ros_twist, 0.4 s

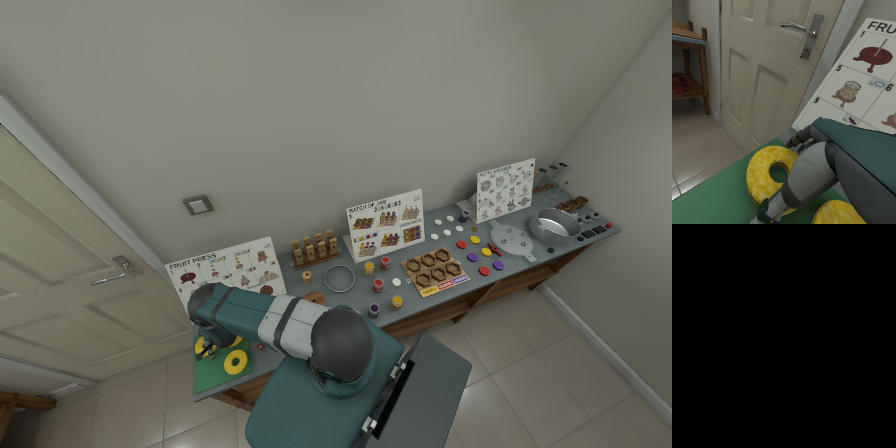R 595 185 24, 8 38 -92, 98 -20 0, 72, tips 15 -12 123, 15 105 124, 7 44 74. Base. Head -53 49. Camera -13 111 1125, 40 -53 -75, -80 -60 0

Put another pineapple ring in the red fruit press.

twist: {linear: {x: 0.000, y: 0.000, z: 0.000}, angular: {x: 0.00, y: 0.00, z: 0.00}}
gripper: {position: 0.058}
thumb: {thumb_x: 0.000, thumb_y: 0.020, thumb_z: 0.002}
index: {index_x: 0.000, index_y: -0.033, index_z: 0.004}
middle: {middle_x: 0.000, middle_y: 0.000, middle_z: 0.000}
cmd_vel: {linear: {x: 0.000, y: 0.000}, angular: {z: 0.000}}
head: {pan: 0.00, tilt: 0.00}
